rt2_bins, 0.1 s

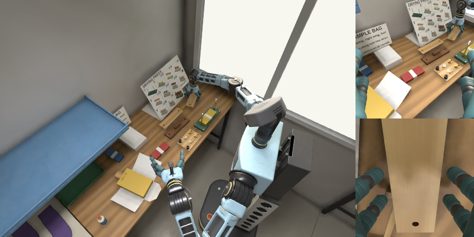R 550 -489 29, 0 0 -100, -100 -9 0, 69, tips 19 -42 131, 19 43 131, -19 43 131, -19 -43 131. L 394 237 404, 58 -75 -33, -79 -61 -1, 112, tips 19 66 131, 19 -66 131, -19 -66 131, -19 66 131. Base. Camera 168 610 1231, 26 -56 -78, -91 -41 -1

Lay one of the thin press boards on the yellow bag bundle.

0 128 128 127 127 128 129 115 128 130 128 128 127 128 128 127 128 128 129 128 128 128 128 128 128 128 0 128 128 128 128 128 128 128 128 128 128 128 128 128 128 128
